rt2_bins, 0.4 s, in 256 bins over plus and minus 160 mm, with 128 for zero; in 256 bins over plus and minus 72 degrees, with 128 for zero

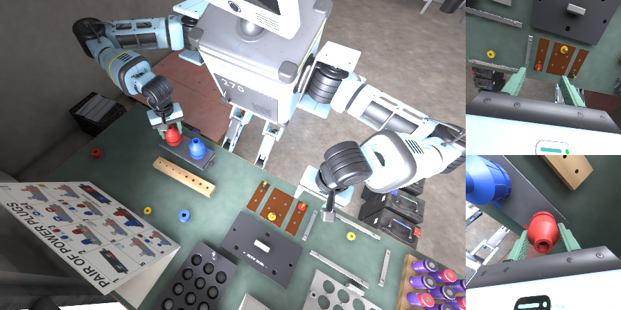R 345 -184 74, 0 0 -100, 82 -57 0, 56. L 377 360 174, -1 -1 -100, 1 -100 1, 68. Base. Camera 686 270 754, -47 -25 -85, -51 86 3

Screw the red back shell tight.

0 128 128 128 127 128 45 134 128 128 128 128 128 128 98 128 128 128
